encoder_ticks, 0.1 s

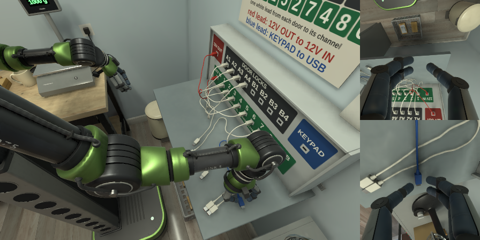R joints 7 17 70 -11 -114 -2, 535 -321 48, 20 -19 -96, 98 -4 21, 24, tips 0 -21 145, 12 20 147, -12 20 146. L joints -10 -51 139 -42 -71 -76, 252 259 165, 37 -8 -93, 21 98 0, 24, tips 0 21 146, 12 -20 146, -12 -20 146. Torso joints 822. Base. Camera 319 -429 657, 16 63 -76, 95 -30 -5
2131,2239,2842,1923,752,2024,24,0,-21,145,12,20,147,-12,20,146,1929,1473,3634,1569,1236,1185,24,0,21,146,12,-20,146,-12,-20,146,822,0,0,2048

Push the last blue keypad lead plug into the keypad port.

2131,2246,2830,1927,752,2032,24,0,-20,145,12,20,147,-12,20,146,1930,1474,3634,1569,1236,1185,24,0,21,146,12,-20,146,-12,-20,146,822,0,0,2048
